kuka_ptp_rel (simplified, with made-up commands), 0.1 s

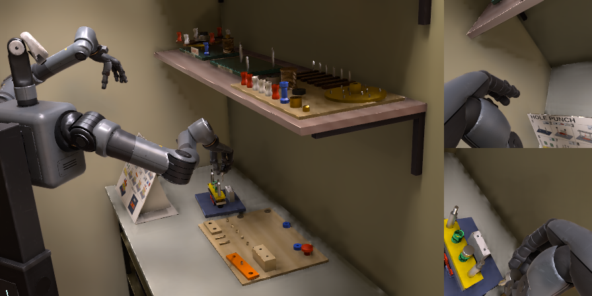R joints 19 64 -30 107 36 -65 56, 602 -360 1018, -1 1 -100, 96 -27 -1, 15, tips 17 31 124, 25 62 125, 6 62 125, -13 41 60. L joints 82 58 -44 117 71 -102 69, 556 87 1357, 0 0 -100, -100 0 0, 96, tips 17 13 122, 29 -106 123, 6 -107 125, -18 -107 121. Torso joints 783. Base. Camera -1045 -1360 1779, 81 49 -33, 49 -87 -7

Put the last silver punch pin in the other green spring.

R: PTP_REL {A1 3.95, A2 -3.45, A3 -2.15, A4 -2.80, A5 -1.74, A6 -2.34, A7 1.27}
R: GRIP(0.5)
